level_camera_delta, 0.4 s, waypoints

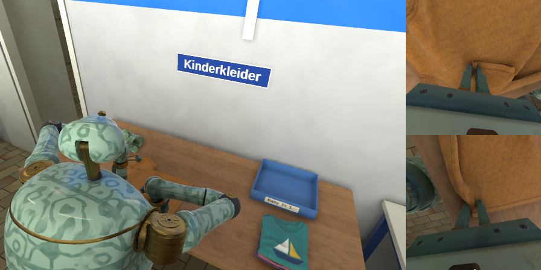R -137 850 689, 4 100 9, 41 -10 91, 18. L -352 846 896, 0 100 0, 27 0 -96, 10. Base. Camera 1665, 3 51 86, 100 -6 0

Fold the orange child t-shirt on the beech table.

R500501500500500500488 L500500500500500500493 B500500500
